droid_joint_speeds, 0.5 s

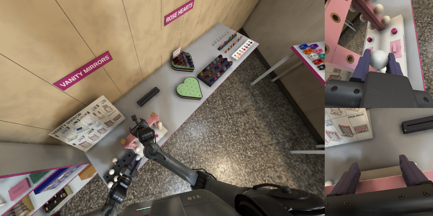R joints -3 -9 -50 100 35 -62 155, 411 131 279, 51 35 -78, 57 -82 0, 80. L joints -6 56 -91 111 54 -2 -22, 209 161 193, 76 -47 -45, -64 -38 -67, 35. Torso joints 741. Base. Head -10 68. Camera 216 -10 989, 37 -6 -93, -17 -98 0

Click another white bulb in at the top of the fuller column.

[0.00, 0.00, 0.00, 0.00, 0.01, -0.01, 0.00, 0.15, 0.13, -0.59, 0.00, -0.11, 0.29, -0.13, -1.09, 1.00, -0.002, 0.000, 0.000, 0.000, 0.00, 0.00]
